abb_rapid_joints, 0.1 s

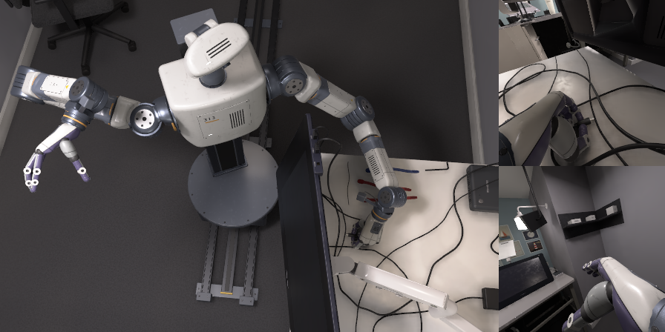R joints 67 125 1 139 79 -92 119, 284 -437 1352, 87 -15 -46, 3 -94 35, 96, tips 15 -12 123, 21 106 124, 4 106 125, -13 107 122, -28 104 102. L joints 16 43 -14 83 82 -65 -22, 525 308 726, -19 -38 -91, -89 46 0, 1, tips 19 -34 106, 19 -55 107, 6 -45 63, -10 -42 56, -22 -42 51. Torso joints 641. Base. Camera 808 -92 2354, -38 8 -92, 32 95 -5
T_ROB_R: MoveAbsJ [67.1,125.2,0.6,138.9,79.4,-91.6,119.4], vmax, fine, tool0;
T_ROB_R: g_MoveTo 96.0;
T_ROB_R: Set_thumb [14.9,-12.0,123.1];
T_ROB_R: Set_index [21.1,105.6,124.2];
T_ROB_R: Set_middle [3.9,106.3,125.3];
T_ROB_R: Set_ring [-12.5,106.7,121.6];
T_ROB_R: Set_little [-28.1,104.4,102.2];
T_ROB_L: MoveAbsJ [15.8,43.5,-14.2,82.5,81.9,-65.2,-22.3], vmax, fine, tool0;
T_ROB_L: g_MoveTo 0.8;
T_ROB_L: Set_thumb [18.5,-34.3,106.1];
T_ROB_L: Set_index [18.7,-55.4,107.4];
T_ROB_L: Set_middle [6.1,-44.9,62.9];
T_ROB_L: Set_ring [-10.3,-42.3,56.1];
T_ROB_L: Set_little [-22.0,-42.0,50.8];
Set_torso [641.5];
Set_base [0.0,0.0,0.0];

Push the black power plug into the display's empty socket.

T_ROB_L: MoveAbsJ [16.2,44.3,-14.1,83.9,81.6,-66.0,-20.7], vmax, fine, tool0;
T_ROB_L: g_MoveTo 0.1;
T_ROB_L: Set_thumb [20.1,-51.3,95.6];
T_ROB_L: Set_index [22.5,-38.8,96.2];
T_ROB_L: Set_middle [6.1,-44.8,62.9];
T_ROB_L: Set_little [-21.6,-41.8,50.9];
Set_base [0.1,0.0,0.0];
